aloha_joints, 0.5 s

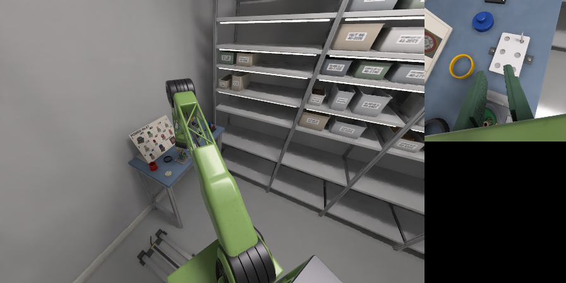R joints 9 59 104 -145 32 -13, 988 -221 113, 61 -41 -68, -56 -83 0, 25. Torso joints 865. Base. Camera 13 148 939, 66 -43 -61, -54 -84 0
[0.156, 1.023, 1.823, -2.523, 0.561, -0.234, 0.24, 0.865, 0.000, 0.000, 0.000]

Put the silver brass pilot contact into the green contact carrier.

[0.243, 1.099, 1.632, -2.380, 0.462, -0.393, 0.24, 0.865, 0.000, 0.000, 0.000]
